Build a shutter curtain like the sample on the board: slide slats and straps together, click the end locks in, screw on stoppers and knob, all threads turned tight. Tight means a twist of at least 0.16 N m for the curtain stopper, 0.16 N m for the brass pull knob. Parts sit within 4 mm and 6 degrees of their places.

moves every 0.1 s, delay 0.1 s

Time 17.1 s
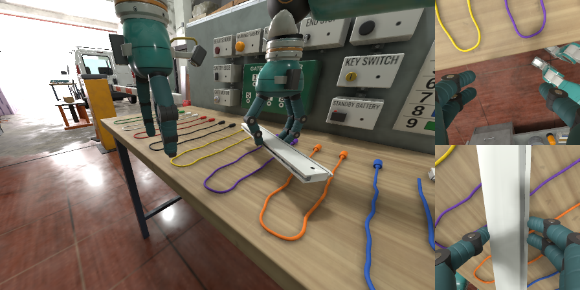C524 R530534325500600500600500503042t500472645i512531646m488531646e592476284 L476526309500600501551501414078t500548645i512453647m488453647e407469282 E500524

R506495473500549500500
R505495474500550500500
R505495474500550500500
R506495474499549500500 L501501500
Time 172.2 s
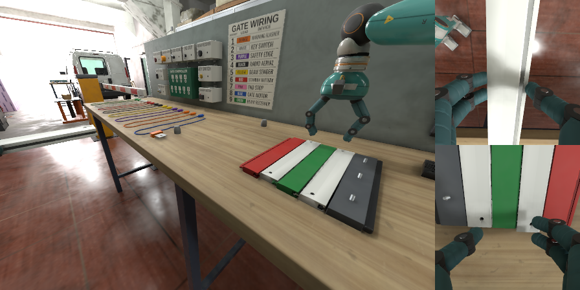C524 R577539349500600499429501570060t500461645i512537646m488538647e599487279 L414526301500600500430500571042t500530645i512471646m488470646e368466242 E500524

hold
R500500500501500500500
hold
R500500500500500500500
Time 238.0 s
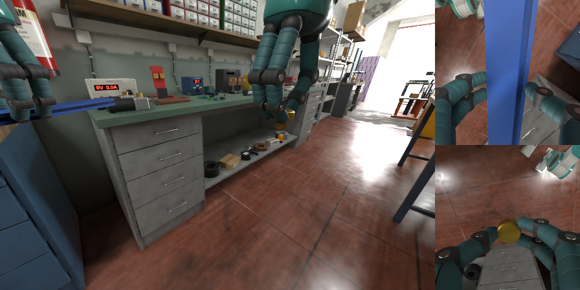C524 R523515304500600501418500442020t500481645i512519646m488518646e593468281 L429514303501600500404501528042t500529645i512470646m488470646e374467248 E500524

B573503456
B572503457
Lt500475492m500523493 B571503457
B570503458
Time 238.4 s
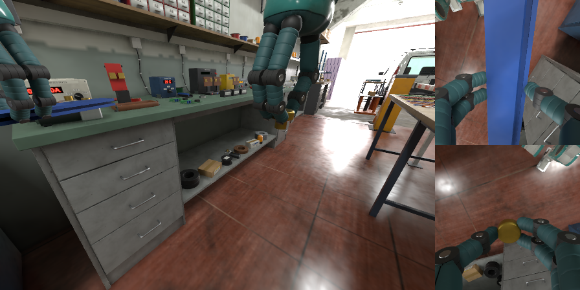C524 R523515304500600501418500442020t500481645i512519646m488518646e593468281 L429514303501600500404501528042t500529645i512470646m488470646e374467248 E500524

B569504459
B566504460
B565503460
B563503462
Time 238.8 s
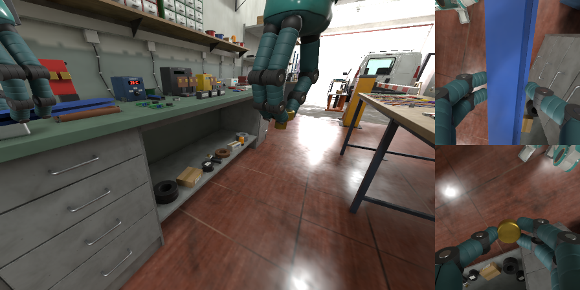C524 R523515304500600501418500442020t500481645i512519646m488518646e593468281 L429514303501600500404501528042t500530645i512470646m488470646e374467249 E500524

B561503464
B558503465
B556503466
B553503468
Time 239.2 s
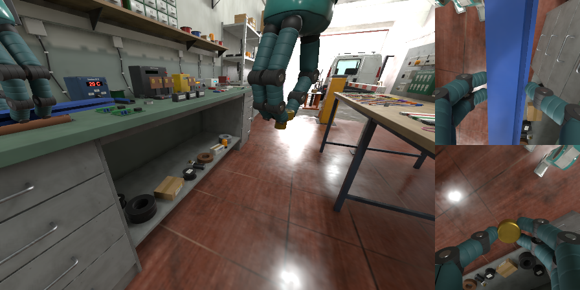C524 R523515304500600501418500442020t500481645i512519646m488518646e594468283 L429514303501600500404501528042t500530645i512470646m488470646e374467254 E500524

B550503470
B547503471
B544503473
B541503475
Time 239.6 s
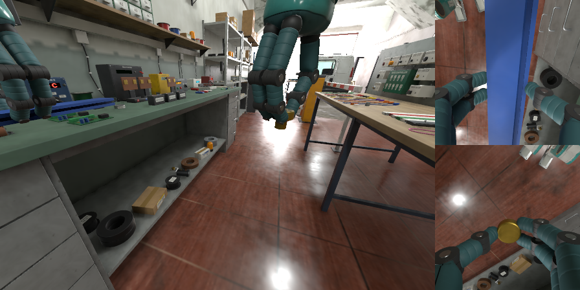C524 R523515304500600501418500442020t500481645i512519646m488518646e593468282 L429514303501600500404501528042t500530645i512470646m488470646e374467250 E500524

B538502477
B535502479
B532502481
B528502483
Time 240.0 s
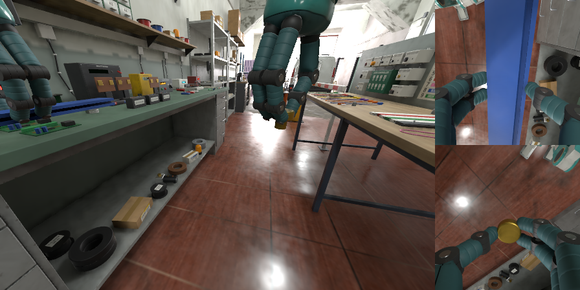C524 R523515304500600501418500442020t500481645i512519646m488518646e593468283 L429514303501600500404501528042t500530645i512470646m488470646e374467254 E500524

B524502486
B520502488
B516501490
B513501492
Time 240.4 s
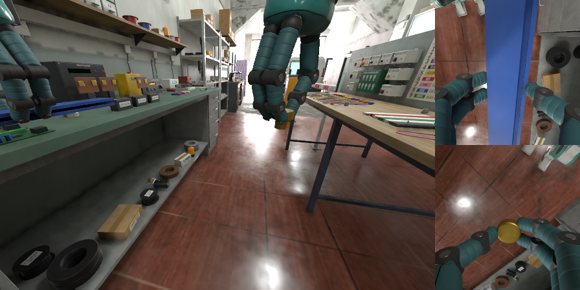C524 R523515304500600501418500442020t500481645i512519646m488518646e594468283 L429514303501600500404501528042t500530645i512470646m488470646e374467254 E500524

B509501494
B506500497
B503500498
B505501494
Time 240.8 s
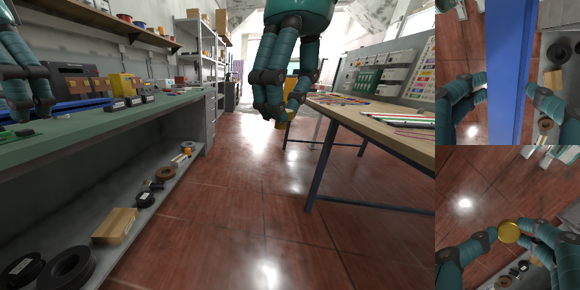C524 R523515304500600501418500442020t500481645i512519646m488518646e593468283 L429514303501600500404501528042t500530645i512470646m488470646e374467254 E500524

B513502484
B522502474
B530503464
B538504456
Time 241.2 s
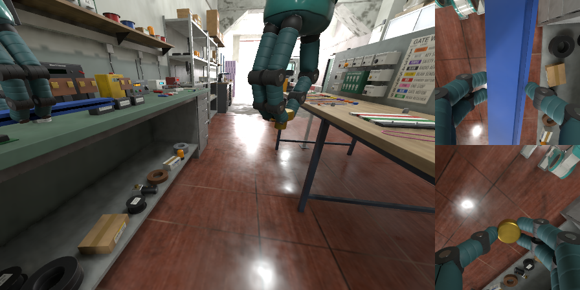C524 R523515304500600501418500442020t500481645i512519646m488518646e594468284 L429514303501600500404501528042t500530645i512470646m488470646e374467254 E500524

B545504448
B551504441
B555504435
B559503429
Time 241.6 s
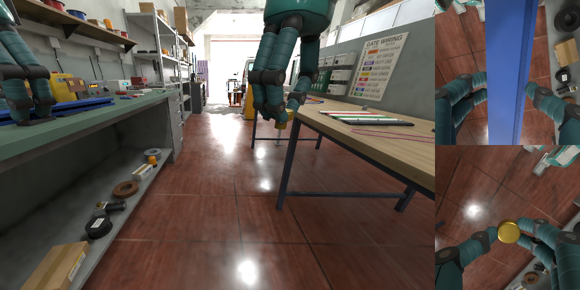C524 R523515304500600501418500442020t500481645i512519646m488518646e592468283 L429514303501600500404501528042t500530645i512470646m488470646e373467247 E500524

B563503425
B565504423
B566504422
B567504421
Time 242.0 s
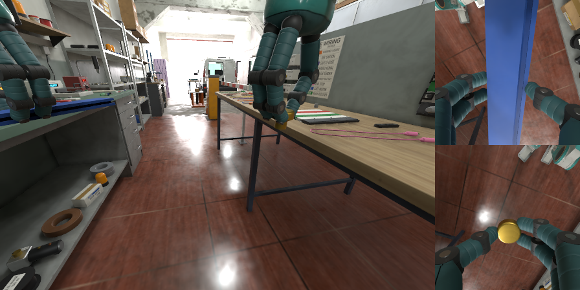C524 R524515304500600501418500442020t500481645i512519646m488518647e592468283 L429514303501600500404501528042t500530645i512470646m488470646e373467246 E500524

B567504421
B564504424
B561503427
B557503433
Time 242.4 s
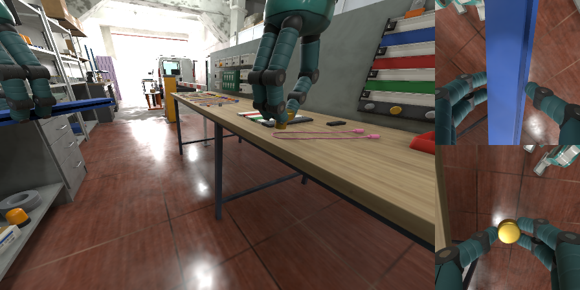C524 R524515304500600501418500442020t500481645i512519646m488518647e594468283 L429514303501600500404501528042t500530645i512470646m488470646e375467254 E500524

B552504438
B546504445
B540503452
B533503461
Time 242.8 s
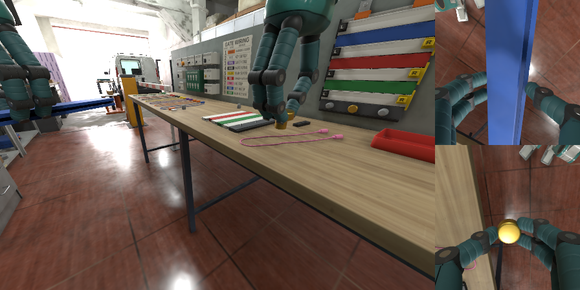C524 R523515304500600501418500442020t500481645i512519646m488518646e593468283 L429514303501600500404501528042t500530645i512470646m488470646e374467250 E500524

B525503470
B518502479
B509501489
hold
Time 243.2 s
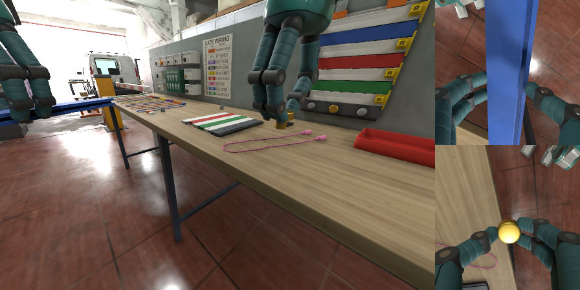C524 R523515304500600500418500442020t500481645i512519646m488518646e594468283 L429514303501600500404501528042t500530645i512470646m488470646e374466253 E500524

hold
hold
hold
hold
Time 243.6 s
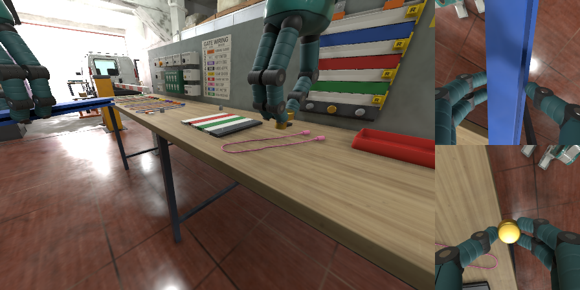C524 R523515304500600501418500442020t500481645i512519646m488518646e593468283 L429514303501600500404501528042t500530645i512470646m488470646e374467254 E500524

hold
hold
hold
B502503495
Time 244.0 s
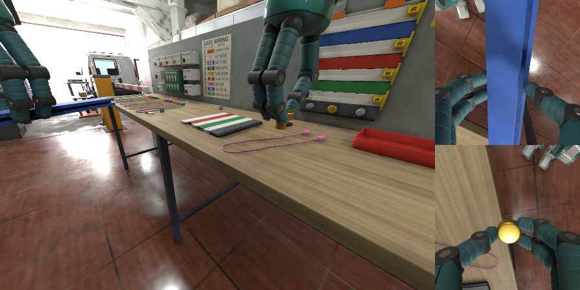C524 R523515304500600501418500442020t500481645i512519646m488518646e593468283 L429514303501600500404501528042t500530645i512470646m488470646e374467254 E500524

B506508486
B512514476
B516519468
B520523460
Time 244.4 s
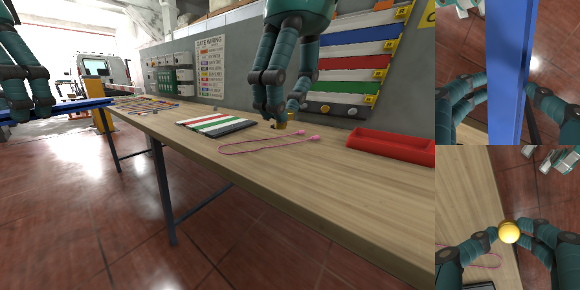C524 R523515304500600501418500442020t500481645i512519646m488518646e593468284 L429514303501600500404501528042t500530645i512470646m488470646e374467254 E500524

B524527452
B527530447
B529532443
B530533440
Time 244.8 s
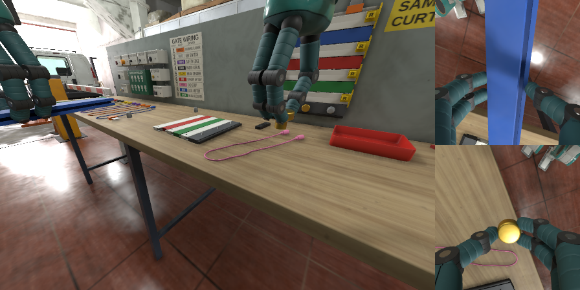C524 R523515304500600501418500442020t500481645i512519646m488518646e594468284 L429514303501600500404501528042t500530645i512470646m488470646e375467250 E500524

B530533439
B529533441
B528532443
B526530447
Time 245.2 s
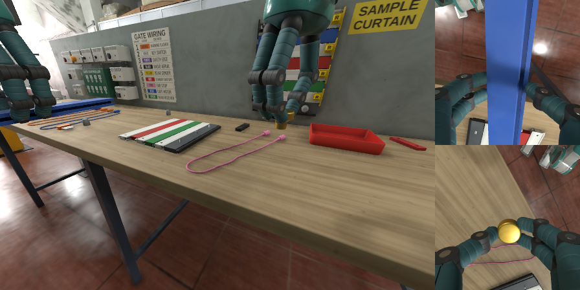C524 R524515304500600501418500442020t500481645i512519646m488518646e594468284 L429514303501600500404501528042t500530645i512470646m488470646e375467250 E500524

B524527452
B520523459
B516518467
B512513476
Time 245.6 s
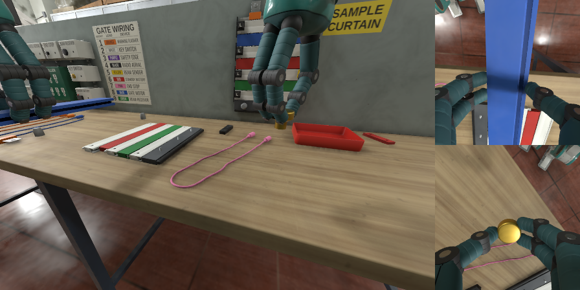C524 R524515304500600501418500442020t500481645i512519646m488518646e594468283 L429514303501600500404501528042t500530645i512470646m488470646e375467254 E500524

B507508486
B502503495
hold
hold
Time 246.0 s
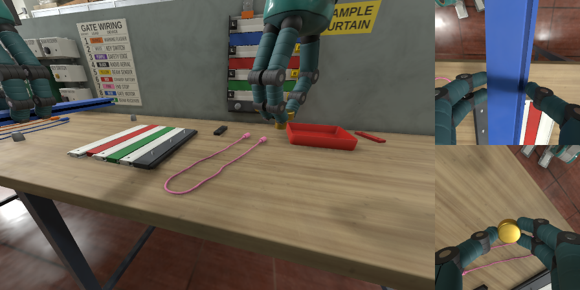C524 R523515304500600501418500442020t500481645i512519646m488518646e593468284 L429514303501600500404501528042t500530645i512470646m488470646e374467254 E500524

hold
hold
hold
hold
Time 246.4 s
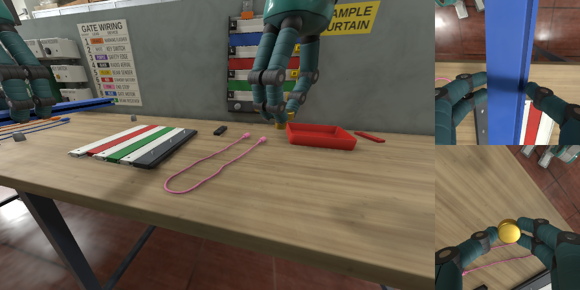C524 R523515304500600501418500442020t500481645i512519646m488518646e594468283 L429514303501600500404501528042t500530645i512470646m488470646e374467254 E500524

R500501500
R499509500
R497519501
R495531502
R494539502
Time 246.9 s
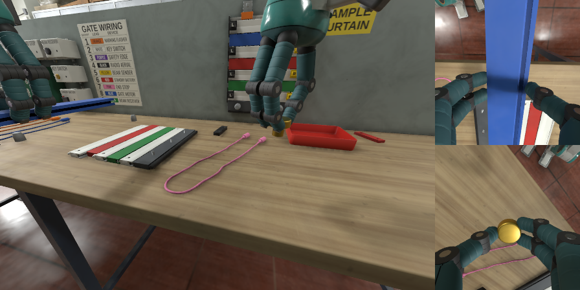C524 R522523305500600501418500442020t500481645i512519646m488518646e593473284 L429514303501600500404501528042t500530645i512470646m488470646e374467254 E500524

R494540502
R495535502500500500500
R497527501
R498519500
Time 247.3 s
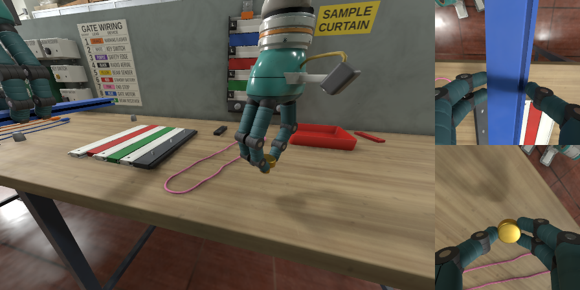C524 R520537305500600500418500442020t500481645i512519646m488518647e591481284 L429514303501600500404501528042t500530645i512470646m488470646e374467254 E500524

R499515500
R500514500
R500512500
R500510500
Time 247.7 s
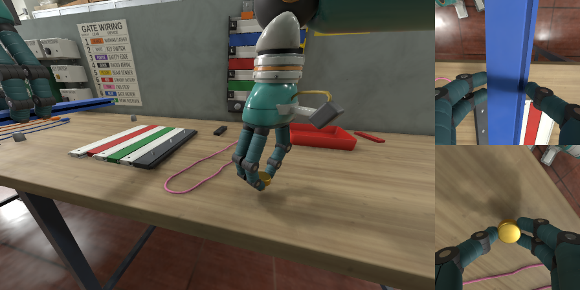C524 R520545305500600500418500442020t500481645i512519646m488518647e590485284 L429514303501600500404501528042t500530645i512470646m488470646e374467254 E500524

R500506500
R500503500t500508497i500494498m500494498
Rt500503499i500498499m500498499
Rt500499500i500501500m500501500
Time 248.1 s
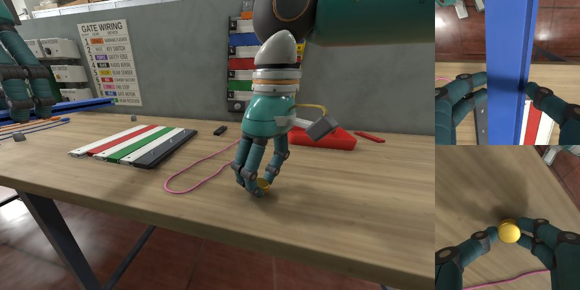C524 R520546305500600500418500442021t500481645i512519646m488518646e590486284 L429514303501600500404501528042t500530645i512470646m488470646e374467254 E500524

Rt500498500i500502500m500502500
Rt500497500i500503500m500503500
Rt500496500i500504500m500505500
Rt500492500i500508500m500508500
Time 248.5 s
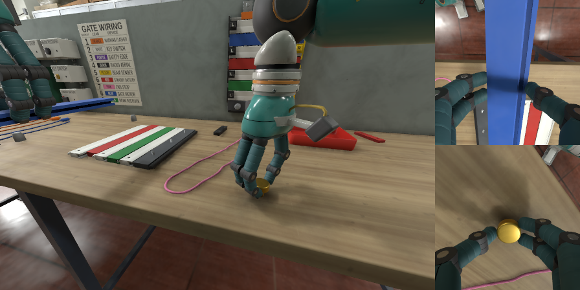C524 R520546305500600500418500442029t500477646i512523646m488522647e590486284 L429514303501600500404501528042t500530645i512470646m488470646e374467254 E500524

Ri500505500
hold
Ri500501500
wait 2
R500489500 L491506500
